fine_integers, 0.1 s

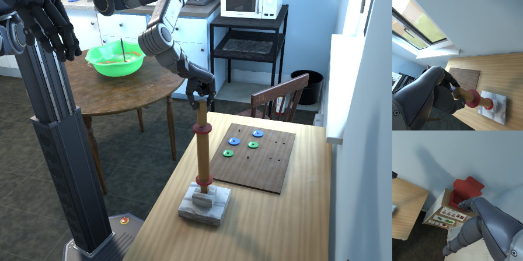R 486 -342 718, 0 0 -100, 100 0 0, 96, tips 15 -12 123, 21 106 124, 4 106 125, -13 107 122, -28 104 102. L 549 44 420, 0 0 -100, -54 -84 0, 14, tips 15 -26 124, 15 -66 126, 6 -43 74, -10 -40 66, -22 -40 59. Base. Camera 1034 -708 933, -46 69 -56, 84 54 -4
48650,-34191,71812,-22189,-22192,-4,9600,1494,-1202,12307,2111,10564,12424,395,10632,12533,-1255,10667,12163,-2816,10435,10223,54903,4378,42049,30136,-8852,-26,1367,1527,-2601,12427,1539,-6593,12578,608,-4343,7419,-983,-4032,6590,-2160,-3952,5914,0,0,0

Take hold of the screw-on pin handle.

48620,-34112,71838,-22187,-22192,7,9600,1492,-1200,12307,2112,10562,12425,393,10631,12533,-1256,10666,12164,-2816,10434,10224,54871,4469,42083,28504,-13213,-50,729,1525,-2931,12424,1539,-5993,12578,601,-4356,7444,-987,-4028,6597,-2109,-3970,5923,-14,10,-1
